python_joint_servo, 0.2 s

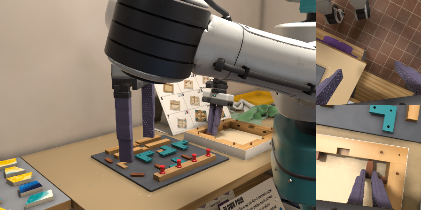R joints 80 99 -98 90 -76 67 -70, 330 -572 38, 12 18 -98, 83 -56 0, 15. L joints 108 40 -89 109 107 -97 71, 405 151 241, 0 0 -100, 0 100 0, 128. Torso joints 355. Base. Camera 206 727 458, 26 -94 -23, -97 -26 -2
right.servo_j([1.395, 1.734, -1.708, 1.570, -1.322, 1.174, -1.230])
right.gripper.move(0.015)
left.servo_j([1.886, 0.697, -1.557, 1.909, 1.872, -1.693, 1.232])
left.gripper.move(0.128)
torso.move(0.355)
base.move(0.000, 0.000, 0.000)

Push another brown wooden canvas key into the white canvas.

right.servo_j([1.380, 1.722, -1.721, 1.575, -1.332, 1.146, -1.218])
right.gripper.move(0.000)
